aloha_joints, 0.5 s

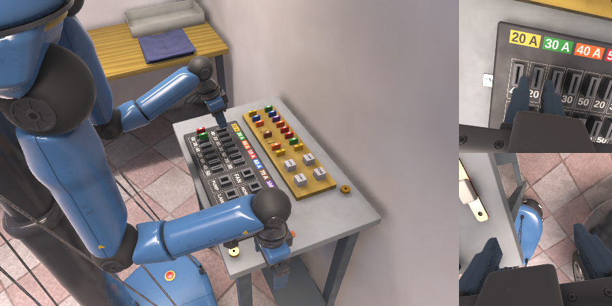R joints 14 -9 117 0 -107 -14, 363 -284 67, 0 0 -100, 0 -100 0, 94. L joints 7 -7 118 1 -99 -6, 427 250 91, 21 0 -98, 0 -100 0, 18. Torso joints 790. Base. Camera 188 -635 806, 20 70 -69, 94 -34 -7
[0.115, -0.121, 2.063, 0.025, -1.733, -0.111, 0.19, 0.236, -0.166, 2.041, -0.002, -1.874, -0.237, 1.00, 0.790, 0.000, 0.000, 0.000]

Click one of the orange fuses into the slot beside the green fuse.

[0.099, 0.196, 1.681, 0.021, -1.666, -0.098, 0.19, 0.236, -0.165, 2.040, -0.002, -1.873, -0.237, 1.00, 0.790, 0.000, 0.000, 0.000]
